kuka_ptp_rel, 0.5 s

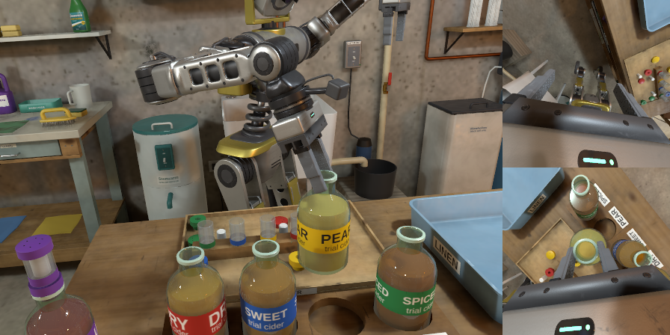R joints 81 83 -71 84 -88 78 -10, 470 -516 262, 38 8 -92, 19 -98 0, 40. L joints 136 34 -104 98 -51 97 -118, 383 127 427, 0 0 -100, 0 -100 0, 110. Torso joints 472. Base. Camera 717 -1050 529, -55 74 -38, 82 57 -5

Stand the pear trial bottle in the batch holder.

R: PTP_REL {A1 2.38, A2 -10.66, A3 -5.34, A4 -21.78, A5 -2.22, A6 -4.33, A7 -2.89}
R: GRIP(24.9)
L: PTP_REL {A1 0.22, A2 0.05, A3 0.12, A4 -0.11, A5 0.17, A6 0.26, A7 -0.03}
SET_torso({t1 -1.9})
